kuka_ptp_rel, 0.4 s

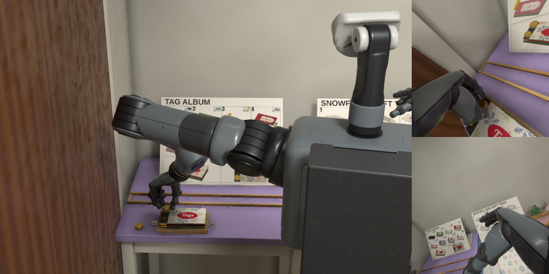R joints 17 45 8 127 -111 69 -113, 490 -93 1213, 12 85 -50, 99 -15 -1, 96, tips 17 -13 122, 29 106 123, 6 107 125, -18 107 121. L joints 36 95 -67 96 -128 61 -72, 440 541 854, 0 -1 -100, -24 -97 1, 23, tips 17 -27 123, 25 -66 125, 6 -67 125, -13 -42 57. Torso joints 702. Base. Camera -1015 39 1787, 88 23 -42, 25 -97 -1

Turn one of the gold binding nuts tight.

R: PTP_REL {A1 -0.11, A2 0.01, A3 0.11, A4 0.10, A5 0.06, A6 0.00, A7 -0.01}
L: PTP_REL {A1 3.99, A2 -14.21, A3 4.20, A4 -21.03, A5 12.35, A6 26.48, A7 26.01}
L: GRIP(30.5)
L: SET_thumb({thumb_x -0.4, thumb_y 1.5, thumb_z 0.0})
L: SET_index({index_x 0.5, index_y -1.7, index_z -0.1})
L: SET_middle({middle_x 0.0, middle_y -1.3, middle_z 0.0})
L: SET_ring({ring_x 0.0, ring_y 1.7, ring_z 7.9})
